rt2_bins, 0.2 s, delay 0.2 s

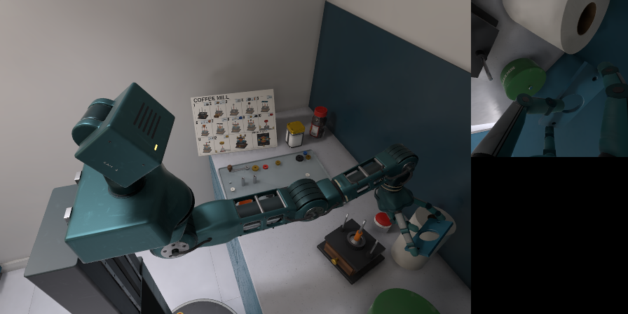R 730 -59 261, 33 -62 -71, 32 -63 71, 116, tips 0 17 132, 79 46 150, -78 45 150. Base. Camera 169 -387 991, 13 72 -68, 98 -21 -4

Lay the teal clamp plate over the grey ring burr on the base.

0 124 135 127 139 121 102 80 128 128 128 128 128 128 128 128 128 128 128 128
